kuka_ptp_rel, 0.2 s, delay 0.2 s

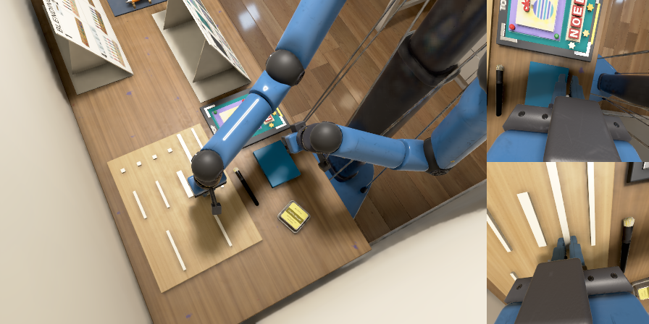R joints -27 34 55 -4 -90 116, 575 16 20, 1 -7 -100, -100 -2 0, 12. L joints -28 -16 126 24 -95 -56, 297 -4 81, 0 -47 -88, -100 -1 0, 12. Torso joints 721. Base. Camera 686 328 1022, -23 -32 -92, -89 45 6

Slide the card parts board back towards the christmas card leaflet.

R: PTP_REL {A1 2.35, A2 -1.72, A3 2.90, A4 -0.06, A5 -1.04, A6 -2.33}
R: GRIP(6.2)
L: PTP_REL {A1 0.07, A2 -0.01, A3 -0.01, A4 0.03, A5 -0.01, A6 -0.06}
